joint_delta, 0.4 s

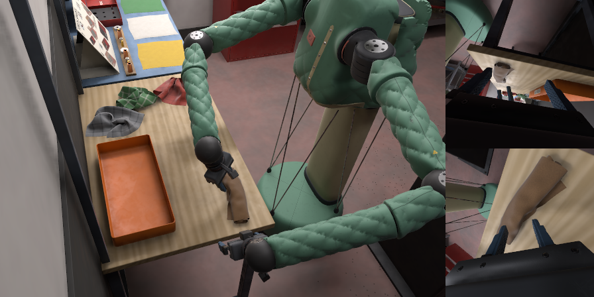R joints 81 -8 -96 73 -77 88 -50, 626 357 928, -37 -4 -93, 70 65 -31, 52. L joints 81 81 -99 90 133 -71 -96, 667 601 938, 0 -67 -74, 100 0 0, 110. Torso joints 733. Base. Camera 966 1176 2011, -25 -65 -72, -95 31 5

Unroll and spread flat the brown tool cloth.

R508514492565438459400500 B500500500
